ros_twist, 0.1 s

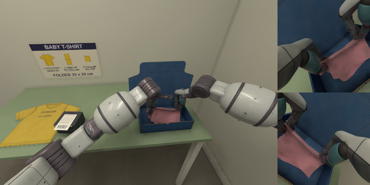R 783 -310 865, 0 0 -100, 99 16 0, 0, tips 19 50 153, 32 63 155, 6 63 154. L 781 -132 864, -1 1 -100, -98 18 1, 0, tips 21 -48 154, 32 -62 155, 5 -60 154. Base. Head -5 35. Camera 232 -8 1381, 82 -7 -57, -9 -100 0

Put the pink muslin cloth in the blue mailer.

right_twist: {linear: {x: 0.044, y: 0.002, z: -0.055}, angular: {x: 0.00, y: 0.00, z: 0.00}}
right_gripper: {position: 0.000}
right_thumb: {thumb_x: 0.000, thumb_y: 0.000, thumb_z: 0.000}
right_index: {index_x: 0.000, index_y: 0.000, index_z: 0.000}
right_middle: {middle_x: 0.000, middle_y: 0.000, middle_z: 0.000}
left_twist: {linear: {x: 0.038, y: 0.002, z: -0.045}, angular: {x: 0.00, y: 0.00, z: 0.00}}
left_gripper: {position: 0.000}
left_thumb: {thumb_x: 0.000, thumb_y: 0.000, thumb_z: 0.000}
left_index: {index_x: 0.000, index_y: 0.000, index_z: 0.000}
left_middle: {middle_x: 0.000, middle_y: 0.000, middle_z: 0.000}
cmd_vel: {linear: {x: 0.000, y: 0.000}, angular: {z: 0.00}}
head: {pan: 0.00, tilt: 0.00}
